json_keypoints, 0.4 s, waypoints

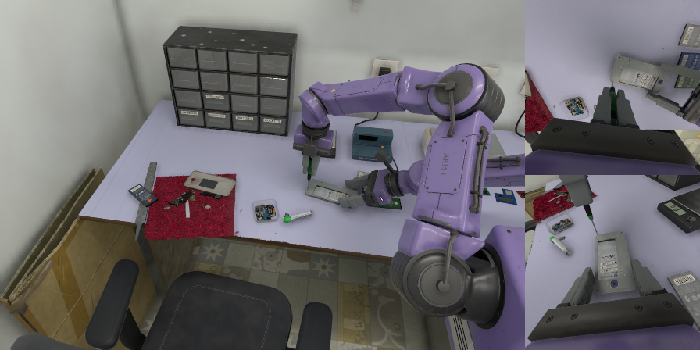R 487 330 20, 18 81 -56, 98 -22 0, 68. L 485 442 97, 0 0 -100, -16 -99 0, 13. Camera -282 448 756, 73 12 -67, 16 -99 0
{"right": {"points": [465.1, 233.2, 86.8, 443.6, 340.0, 19.8, 530.0, 320.9, 20.0]}, "left": {"points": [485.3, 442.0, 217.3, 482.8, 426.0, 97.3, 487.8, 458.2, 97.3]}}

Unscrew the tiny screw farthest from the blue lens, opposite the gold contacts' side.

{"right": {"points": [464.2, 233.3, 87.1, 448.3, 339.3, 20.1, 525.5, 321.4, 20.4]}, "left": {"points": [485.3, 442.1, 222.1, 484.0, 431.9, 102.1, 486.5, 451.9, 102.1]}}
